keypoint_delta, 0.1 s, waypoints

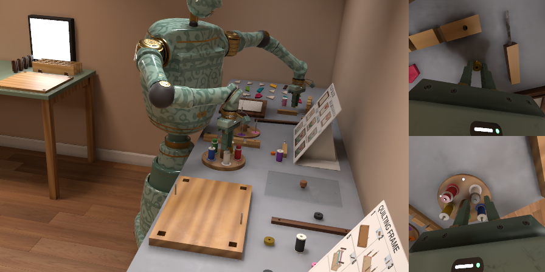R 131 680 1578, 0 100 -1, -52 -1 -85, 33. L 564 741 2368, -1 100 0, -69 0 -72, 19. Base. Camera 778, 2 38 93, 100 -6 0

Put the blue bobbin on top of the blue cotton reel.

R473490491500500500500500500 L496456491504501504497500497 B500500500
